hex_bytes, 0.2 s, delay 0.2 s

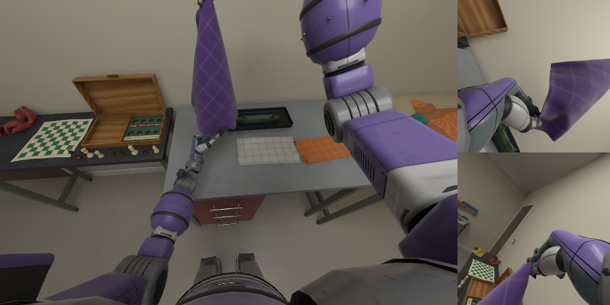R -48 79 457, -64 74 18, -72 -67 20, 0, tips 16 48 124, 28 50 126, 7 52 126, -10 43 56. L -49 437 396, 84 -35 41, 46 7 -88, 0, tips 16 -38 125, 22 -49 125, 6 -49 126, -11 -43 56. Base. Head -5 55. Camera 1425, 0 82 58, 100 0 0

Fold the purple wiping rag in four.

7B17307C2800800800FFF8008008008008008008008008008008008008BF7B07BD749700929FFF800800800800800800800800800800800800800800800800800
